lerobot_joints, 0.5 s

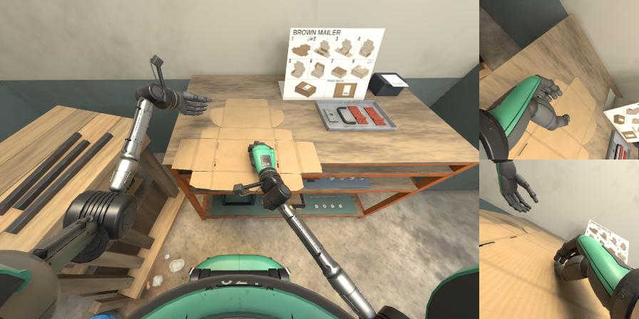R joints -1 13 -30 110 -47 -27 64, 512 -46 12, 65 21 -73, 75 -1 66, 0, tips 16 46 120, 21 61 125, 4 61 125, -12 62 122, -28 63 109. L joints 44 13 -9 74 41 -63 82, 701 134 116, 33 -89 -32, -64 -46 61, 45, tips 15 -17 124, 21 -77 125, 4 -77 125, -12 -77 122, -28 -79 109. Torso joints 233. Base. Head 0 46. Camera 136 0 495, 59 0 -81, 0 -100 0
{"right_j1.pos": -1.0, "right_j2.pos": 13.0, "right_j3.pos": -29.5, "right_j4.pos": 109.6, "right_j5.pos": -46.8, "right_j6.pos": -27.5, "right_j7.pos": 64.5, "right_grip.pos": 0, "right_thumb_x.pos": 16.3, "right_thumb_y.pos": 46.2, "right_thumb_z.pos": 120.4, "right_index_x.pos": 21.0, "right_index_y.pos": 61.2, "right_index_z.pos": 125.4, "right_middle_x.pos": 4.1, "right_middle_y.pos": 61.0, "right_middle_z.pos": 124.8, "right_ring_x.pos": -12.4, "right_ring_y.pos": 61.7, "right_ring_z.pos": 121.8, "right_little_x.pos": -27.9, "right_little_y.pos": 63.2, "right_little_z.pos": 109.3, "left_j1.pos": 44.0, "left_j2.pos": 12.6, "left_j3.pos": -9.2, "left_j4.pos": 73.7, "left_j5.pos": 41.1, "left_j6.pos": -62.9, "left_j7.pos": 81.8, "left_grip.pos": 47, "left_thumb_x.pos": 15.2, "left_thumb_y.pos": -17.1, "left_thumb_z.pos": 124.4, "left_index_x.pos": 21.0, "left_index_y.pos": -77.0, "left_index_z.pos": 125.1, "left_middle_x.pos": 4.1, "left_middle_y.pos": -77.1, "left_middle_z.pos": 125.4, "left_ring_x.pos": -12.4, "left_ring_y.pos": -77.2, "left_ring_z.pos": 121.7, "left_little_x.pos": -27.6, "left_little_y.pos": -79.4, "left_little_z.pos": 109.3, "t1.pos": 233.0, "forward.pos": 0.0, "left.pos": 0.0, "turn_left.pos": 0.0, "pan.pos": -0.1, "tilt.pos": 46.1}

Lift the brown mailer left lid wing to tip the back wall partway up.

{"right_j1.pos": -1.1, "right_j2.pos": 12.9, "right_j3.pos": -29.5, "right_j4.pos": 108.1, "right_j5.pos": -47.1, "right_j6.pos": -27.1, "right_j7.pos": 64.8, "right_grip.pos": 49, "right_thumb_x.pos": 13.1, "right_thumb_y.pos": -1.0, "right_thumb_z.pos": 124.7, "right_index_x.pos": 21.0, "right_index_y.pos": 61.1, "right_index_z.pos": 125.3, "right_middle_x.pos": 4.1, "right_middle_y.pos": 61.1, "right_middle_z.pos": 124.9, "right_ring_x.pos": -12.4, "right_ring_y.pos": 61.7, "right_ring_z.pos": 121.9, "right_little_x.pos": -27.8, "right_little_y.pos": 63.5, "right_little_z.pos": 109.3, "left_j1.pos": 45.5, "left_j2.pos": 11.5, "left_j3.pos": -9.3, "left_j4.pos": 69.8, "left_j5.pos": 41.2, "left_j6.pos": -62.0, "left_j7.pos": 81.6, "left_grip.pos": 47, "left_thumb_x.pos": 15.3, "left_thumb_y.pos": -17.1, "left_thumb_z.pos": 124.4, "left_index_x.pos": 20.9, "left_index_y.pos": -76.8, "left_index_z.pos": 125.1, "left_middle_x.pos": 4.1, "left_middle_y.pos": -77.4, "left_middle_z.pos": 124.9, "left_ring_x.pos": -12.5, "left_ring_y.pos": -77.9, "left_ring_z.pos": 121.6, "left_little_x.pos": -27.5, "left_little_y.pos": -79.3, "left_little_z.pos": 109.3, "t1.pos": 232.2, "forward.pos": -0.1, "left.pos": 0.0, "turn_left.pos": 0.0, "pan.pos": 0.0, "tilt.pos": 46.1}
